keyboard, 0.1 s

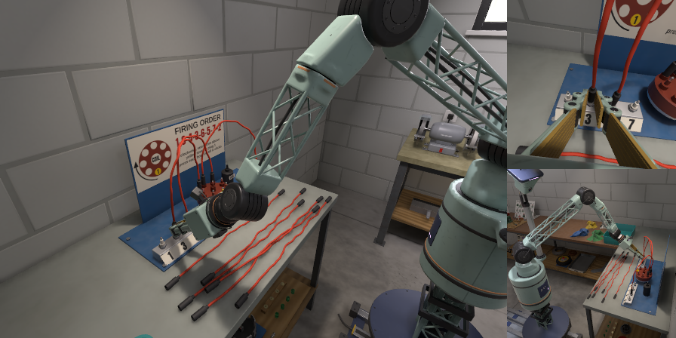R -229 572 668, -63 63 45, 58 0 81, 15. Base. Camera 661, 1 47 88, 100 -2 0

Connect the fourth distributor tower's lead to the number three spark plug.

> f5 x15
